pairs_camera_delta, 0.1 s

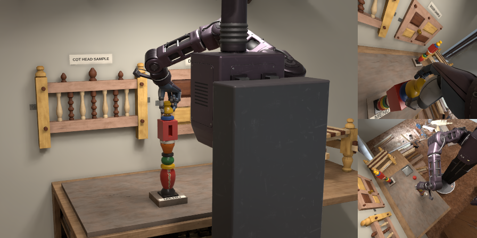R -41 -35 1648, 0 98 19, 52 -16 84, 47, tips 12 9 105, 20 69 105, 6 69 105, -9 33 56, -18 33 49. Base. Camera 631, 0 -98 -19

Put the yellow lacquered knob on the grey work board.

position x=+1 y=+0 z=-1 rotation rx=-0.1 ry=+0.5 rz=+0.1 grip=-1 thumb thumb_x=+0 thumb_y=+1 thumb_z=+0 index index_x=+0 index_y=-1 index_z=+0 middle middle_x=+0 middle_y=-1 middle_z=+0 ring ring_x=+0 ring_y=+0 ring_z=+0 little little_x=+0 little_y=+0 little_z=+0 | base forward=+0 left=+0 turn_left=+0.0
